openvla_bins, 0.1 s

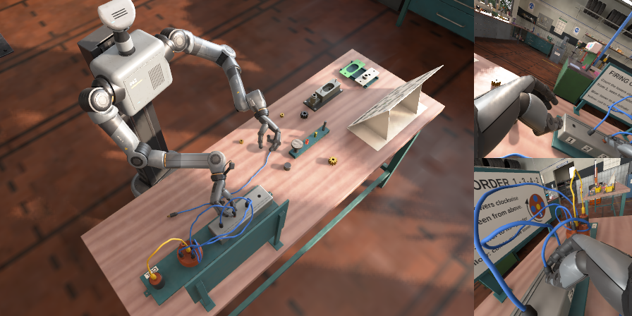R -22 219 1435, 62 75 22, -63 64 -43, 12, tips 13 30 124, 25 60 126, 6 57 125, -14 43 56. L 125 -48 1495, -28 96 -7, -95 -26 19, 27, tips 17 -25 124, 25 -69 125, 6 -69 125, -13 -41 67. Base. Camera 2282, -3 -55 -83

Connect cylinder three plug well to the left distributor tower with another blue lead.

128 127 126 128 128 128 64 129 126 128 128 131 128 128 131 128 128 128 130 128 128 128 128 128 128 73 128 128 128 128 128 128 128 128 128 128 128 128 128 128 128
